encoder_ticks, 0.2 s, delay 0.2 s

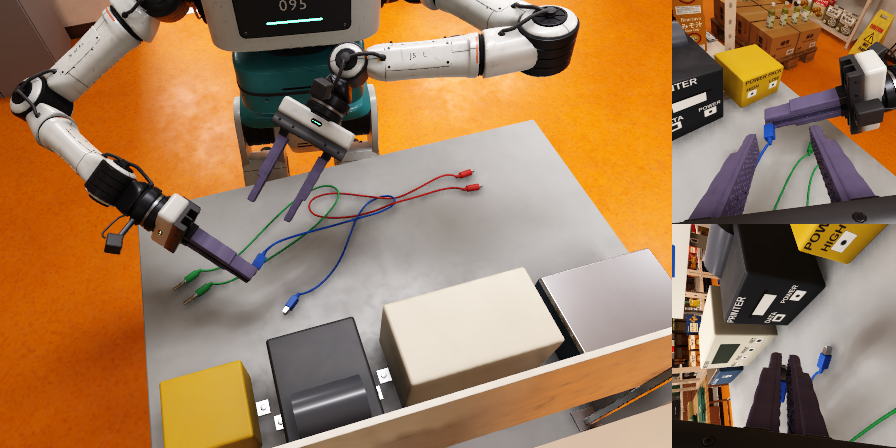R joints 41 58 -46 109 -88 41 62, 533 -123 922, 45 75 -49, -26 -42 -87, 7. L joints 97 30 -98 131 35 -58 -78, 452 -67 995, 61 -58 -54, -47 -82 34, 57. Torso joints 320. Base. Camera 945 11 1650, -56 3 -83, 10 99 -3
2517,2703,1519,3289,1051,2512,2751,7,3146,2387,930,3535,2445,1383,1156,57,320,0,0,2048

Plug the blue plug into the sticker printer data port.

2390,2738,1614,3286,1253,2440,2515,0,3096,2351,906,3475,2382,1405,1161,40,320,0,0,2048
